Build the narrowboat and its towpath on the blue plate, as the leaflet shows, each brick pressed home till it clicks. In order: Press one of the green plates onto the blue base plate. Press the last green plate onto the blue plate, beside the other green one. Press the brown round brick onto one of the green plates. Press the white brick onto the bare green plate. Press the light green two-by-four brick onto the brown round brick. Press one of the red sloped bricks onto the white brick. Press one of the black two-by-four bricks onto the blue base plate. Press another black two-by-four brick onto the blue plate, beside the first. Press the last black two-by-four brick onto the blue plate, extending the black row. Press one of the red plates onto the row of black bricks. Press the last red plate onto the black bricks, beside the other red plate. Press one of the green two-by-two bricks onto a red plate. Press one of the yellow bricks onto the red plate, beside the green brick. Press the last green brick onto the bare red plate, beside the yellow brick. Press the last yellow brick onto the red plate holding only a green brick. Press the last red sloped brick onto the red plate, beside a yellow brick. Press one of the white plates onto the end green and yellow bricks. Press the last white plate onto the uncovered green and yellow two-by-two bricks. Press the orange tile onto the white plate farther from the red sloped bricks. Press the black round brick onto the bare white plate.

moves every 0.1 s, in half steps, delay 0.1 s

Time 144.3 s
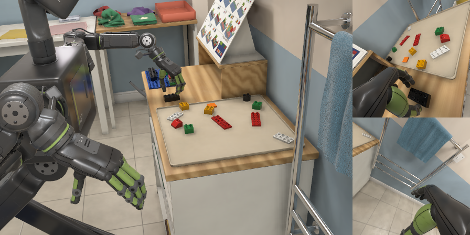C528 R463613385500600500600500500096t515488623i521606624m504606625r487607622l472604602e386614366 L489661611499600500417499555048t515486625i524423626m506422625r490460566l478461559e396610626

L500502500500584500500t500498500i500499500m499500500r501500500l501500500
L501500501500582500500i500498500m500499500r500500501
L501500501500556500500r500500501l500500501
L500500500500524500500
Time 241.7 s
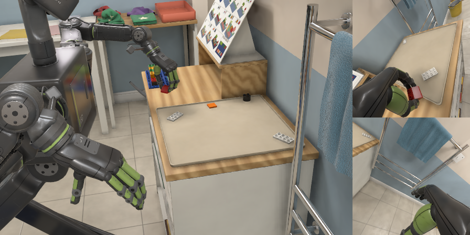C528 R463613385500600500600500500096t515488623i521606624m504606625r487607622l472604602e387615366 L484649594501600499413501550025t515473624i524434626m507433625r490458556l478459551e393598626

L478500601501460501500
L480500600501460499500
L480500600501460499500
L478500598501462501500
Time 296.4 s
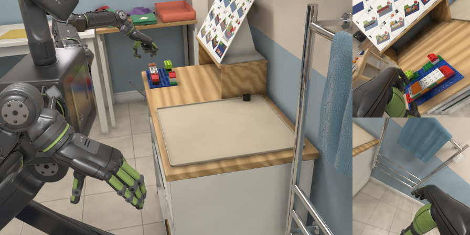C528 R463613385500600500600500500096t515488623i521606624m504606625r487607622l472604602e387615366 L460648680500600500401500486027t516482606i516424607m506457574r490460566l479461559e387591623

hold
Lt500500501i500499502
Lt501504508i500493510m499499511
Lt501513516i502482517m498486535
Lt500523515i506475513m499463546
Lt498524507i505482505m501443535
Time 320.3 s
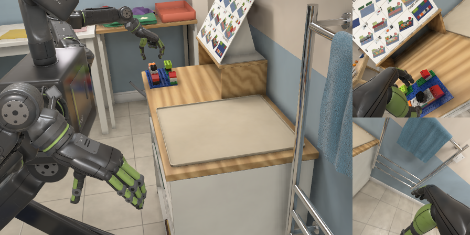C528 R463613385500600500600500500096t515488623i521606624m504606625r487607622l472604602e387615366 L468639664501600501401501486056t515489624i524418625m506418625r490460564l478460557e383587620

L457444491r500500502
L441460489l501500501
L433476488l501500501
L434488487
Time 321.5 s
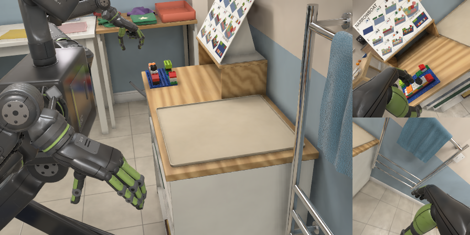C528 R463613385500600500600500500096t515488623i521606624m504606625r487607622l472604602e387615366 L447627661501600501401501487055t515488624i524418625m506418625r490460566l479461560e367583610

hold
L503498500
hold
hold
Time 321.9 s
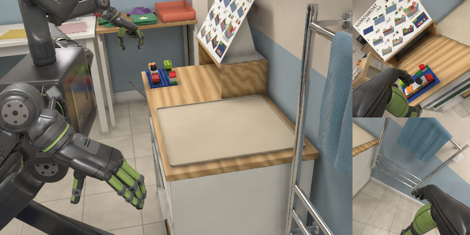C528 R463613385500600500600500500096t515488623i521606624m504606625r487607622l472604602e387615366 L447627661501600501401501487055t515488624i524418625m506418625r490460566l479461560e367583610

hold
hold
hold
hold
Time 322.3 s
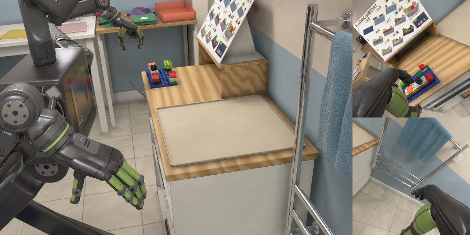C528 R463613385500600500600500500096t515488623i521606624m504606625r487607622l472604602e387615366 L447627661501600501401501487055t515488624i524418625m506418625r490460566l479461560e367583610

done
